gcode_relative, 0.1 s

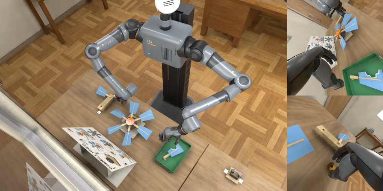R 373 -201 38, 0 0 -100, 1 -100 0, 34, tips 17 21 124, 26 72 125, 6 72 125, -13 40 67. L 528 275 170, 40 4 -92, -17 99 -3, 63, tips 16 -7 123, 27 -86 125, 6 -86 125, -13 -40 67. Base. Camera 948 499 1397, -42 -36 -83, -52 85 -10

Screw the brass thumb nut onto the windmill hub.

T1 G91 G1 X-0.1 Y0.0 Z-2.9 A0.0 B0.0 C0.0 S33.8
T2 G91 G1 X0.0 Y0.0 Z0.0 A0.0 B0.0 C0.0 S63.4
